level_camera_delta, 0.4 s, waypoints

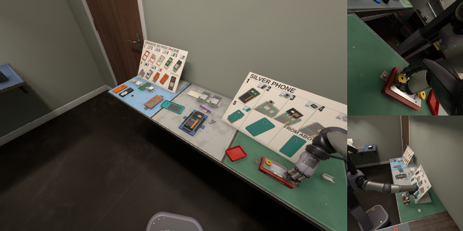R 495 545 168, 0 100 0, -75 0 -66, 17, tips 13 25 104, 18 56 105, 3 53 105, -11 49 103. Base. Camera 587, 0 73 68, 100 0 0

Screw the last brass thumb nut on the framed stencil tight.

R501500499500591500485t502514496i499491497m500495498r500499500 B500500500
